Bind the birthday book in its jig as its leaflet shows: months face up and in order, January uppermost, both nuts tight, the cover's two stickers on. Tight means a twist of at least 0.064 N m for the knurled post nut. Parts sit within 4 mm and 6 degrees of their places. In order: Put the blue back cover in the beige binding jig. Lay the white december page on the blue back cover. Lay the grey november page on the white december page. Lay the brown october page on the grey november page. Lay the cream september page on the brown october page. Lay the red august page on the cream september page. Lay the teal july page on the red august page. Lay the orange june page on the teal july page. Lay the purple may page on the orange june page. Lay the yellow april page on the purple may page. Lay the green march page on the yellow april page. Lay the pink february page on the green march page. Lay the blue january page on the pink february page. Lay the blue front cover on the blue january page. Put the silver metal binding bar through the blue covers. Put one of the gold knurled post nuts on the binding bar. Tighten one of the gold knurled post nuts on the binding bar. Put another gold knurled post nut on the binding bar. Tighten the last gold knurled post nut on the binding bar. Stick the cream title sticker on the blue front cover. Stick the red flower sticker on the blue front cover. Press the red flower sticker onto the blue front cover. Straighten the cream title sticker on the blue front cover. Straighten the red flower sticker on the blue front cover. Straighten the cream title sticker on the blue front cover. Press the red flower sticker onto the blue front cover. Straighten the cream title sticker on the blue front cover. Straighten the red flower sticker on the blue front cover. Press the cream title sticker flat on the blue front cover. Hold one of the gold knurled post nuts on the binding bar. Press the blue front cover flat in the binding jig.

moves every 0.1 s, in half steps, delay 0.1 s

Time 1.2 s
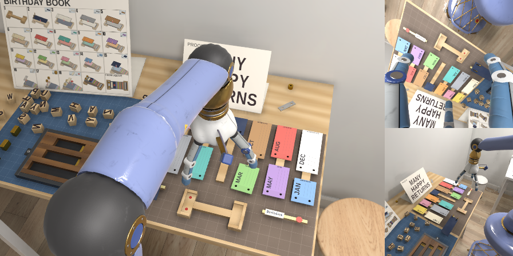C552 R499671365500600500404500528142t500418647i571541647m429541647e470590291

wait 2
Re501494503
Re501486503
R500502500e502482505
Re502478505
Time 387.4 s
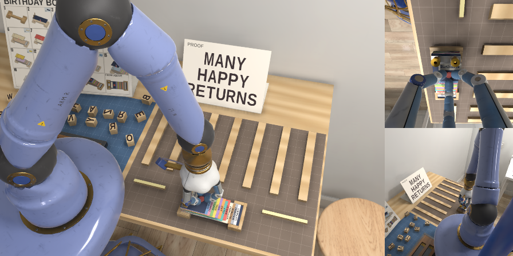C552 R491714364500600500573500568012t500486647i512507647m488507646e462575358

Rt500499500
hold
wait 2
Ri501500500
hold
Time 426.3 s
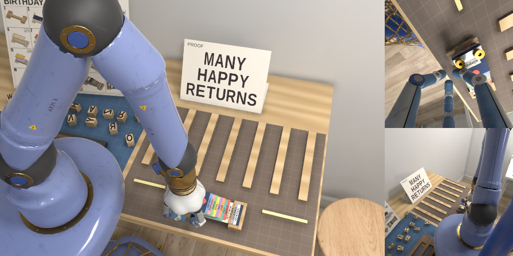C552 R483714352500600500598500522015t500485647i514508647m487507646e460573352

R500500504
R500500504
R502500505i501500501
hold
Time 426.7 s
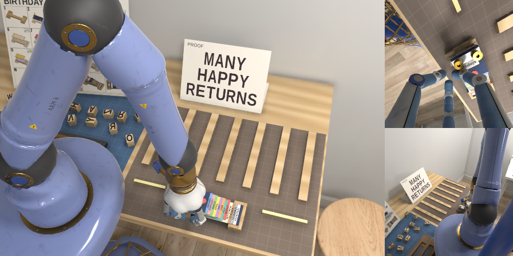C552 R483714353500600500598500522014t500485647i512507646m487507646e460573353

R501500503
hold
Ri503502502
hold
Ri504502502
Ri504503502
Ri505503502
R501498503
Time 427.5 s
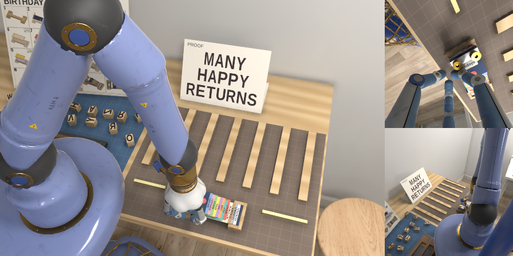C552 R483714353500600500598500522013t500485647i511506646m487507646e460573354

hold
R501498503i505503502
R500498500i505503502
R500494500
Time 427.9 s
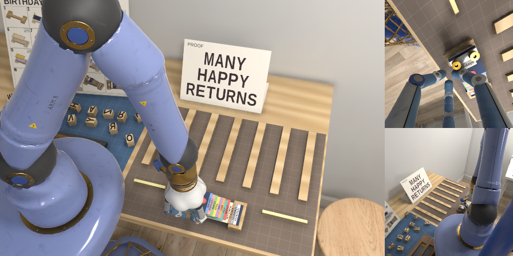C552 R483714353500600500598500522014t500485647i513508647m487507646e460573354

R500490500
R500484500i502501501
R500480500i498499499
R500486500i497498498
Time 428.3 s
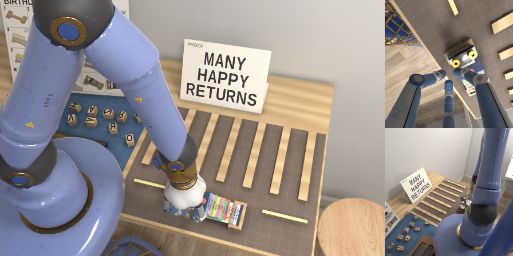C552 R483711353500600500598500522017t500485647i517510648m487507646e458571354

R500494500
Ri498499499
hold
R500500500499496502500t500497500i502501500m497502500
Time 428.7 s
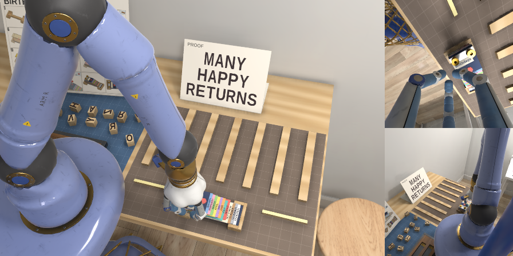C552 R483710354500600500598500522015t500485647i514508646m487507646e456570354

R502496501499476502500t500491500i507504500m492505500
R502490501500454500500t500486500i512507500m488507500
R504490502501440498500t500486500i512507500m488507500
R504492506500432500500
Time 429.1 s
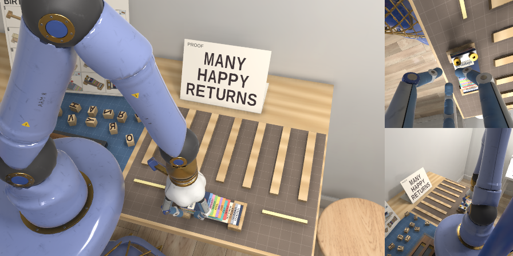C552 R483708354500600500589500545035t500474647i522513646m478513646e455570353

R506494507500428500500
R506496507500428500500t500499500
R506500507500432500500
R505500509500430500500
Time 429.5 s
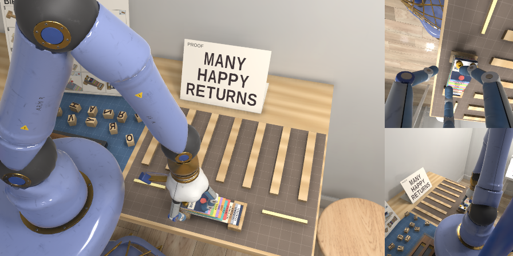C552 R485707355500600500553500585048t500468647i528516646m472516646e454569350

R506500507502428501500
R504500506502428501500
R504502506500430500500
R504502506500430500500
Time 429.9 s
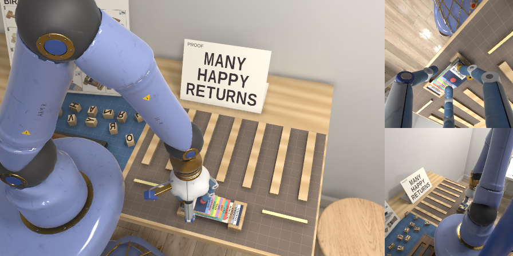C552 R486707356500600500501500600048t500468647i528516646m472516646e455570347

R506500507500430500500
R506500507501430498500
R505500509501430498500
R505500509500430500500
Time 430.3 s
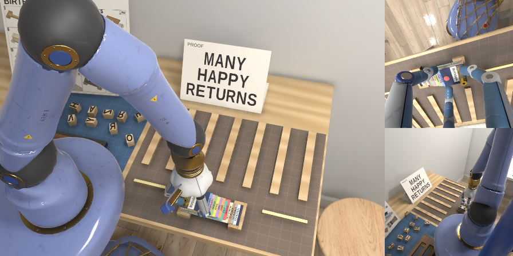C552 R487708358500600500448500586048t500468647i528516646m472516646e456571344

R506502507500430500500
R506502507500430500500
R505500509500438500500
R505500509502448501500
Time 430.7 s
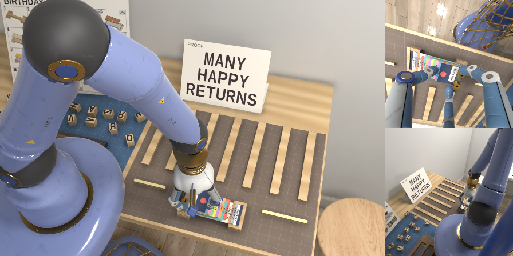C552 R488708359500600500415500552048t500468647i528516646m472516646e458572340

R505500504502470501500
R502500501
hold
R499500502
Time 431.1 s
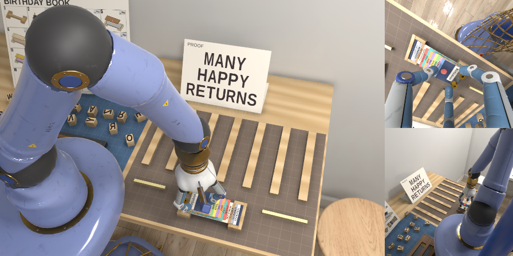C552 R489708361500600500404500529048t500468647i528516646m472516646e459573338

hold
hold
Rt500491500i499499500m494504500
Rt500490501m492505502
Rt500490500m492505501
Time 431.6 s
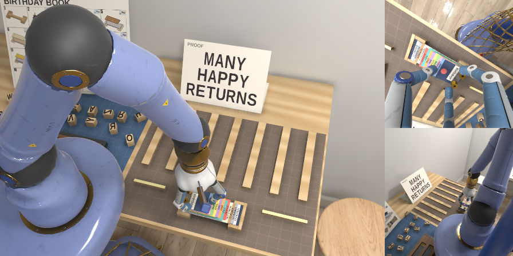C552 R489708361500600500404500530054t500463647i527516646m469518646e459573338

Rt500490500m491505501
Rt500491499m493504500
Rm493504500
Rm493503500
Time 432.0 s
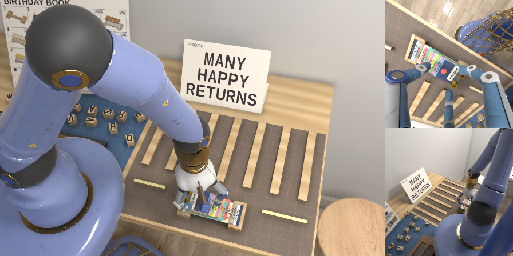C552 R489708361500600500405500530069t500451647i527515646m460524648e459573338

Rm494503499
Rm495503499
hold
hold
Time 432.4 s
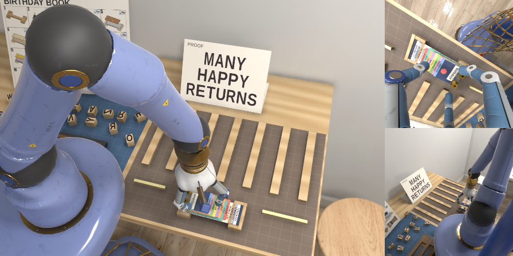C552 R489708361500600500405500530075t500449646i527515646m453527647e459573338

R499508497
R499518497
R499520497
R500518500
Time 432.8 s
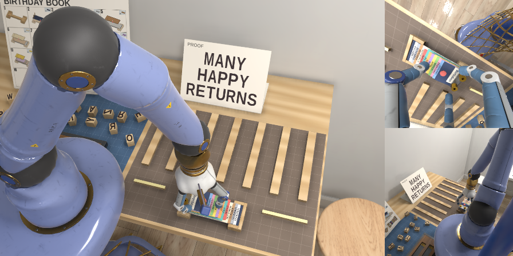C552 R489711360500600500404499530076t500449646i527515646m452528647e461574338

R500516500
R500514500
R500510500
R500506500
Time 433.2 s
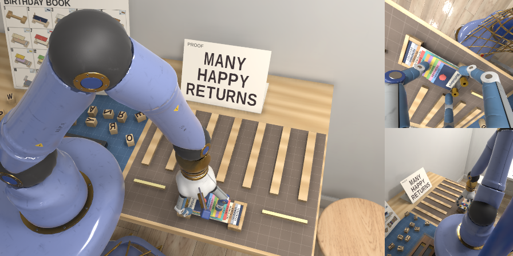C552 R489714360500600500404499530076t500449646i527515646m452528647e464577340

hold
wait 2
R499500502
R501500503
R501500503
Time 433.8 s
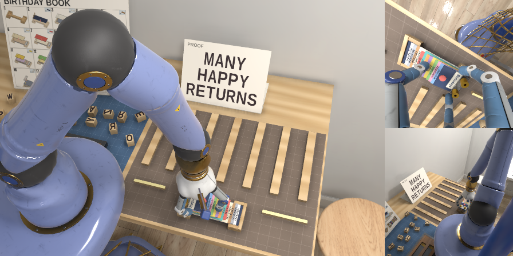C552 R489715360500600500405500530076t500449646i527515646m452528647e465577341

R501498503
R501498503
R501498503
R503498503
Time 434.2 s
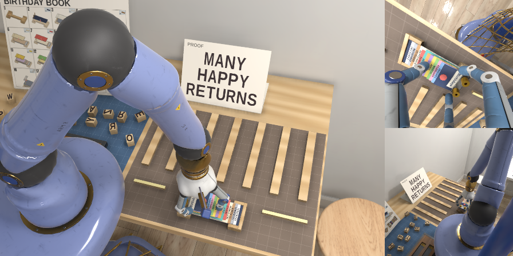C552 R489715361500600500405500530076t500449646i527515646m452528647e465577341

Ri499500500
R502498501i498500501
R503498503i497500501
Ri496500500
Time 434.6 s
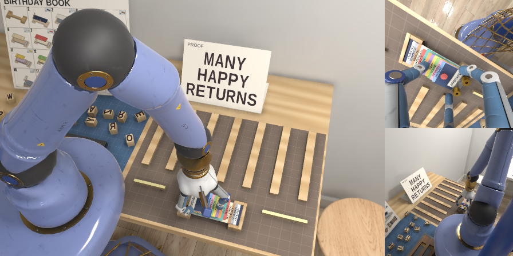C552 R489714361500600500404500530076t500449646i527515647m452528647e465577341

Ri495499499
Ri494498498
Ri495499498
R500502500
R499502497i496499498
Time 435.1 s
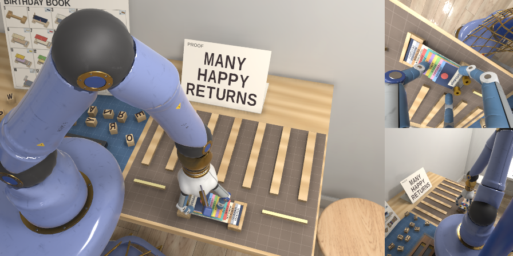C552 R489714362500600500404500530075t500449646i526515647m452528647e465577341

R500500496
R502498496
R503494497i499500501
R508492501i501500502
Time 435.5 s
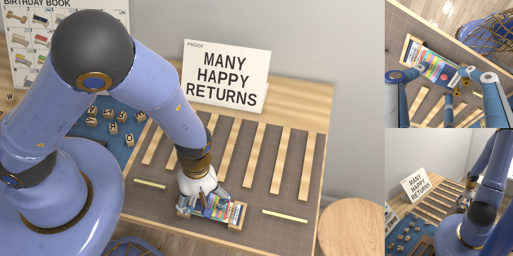C552 R489714361500600500404500530074t500449646i524515645m452528647e464577340

R512494507i503500502
R515498511
R515500511i501500500
R510504508
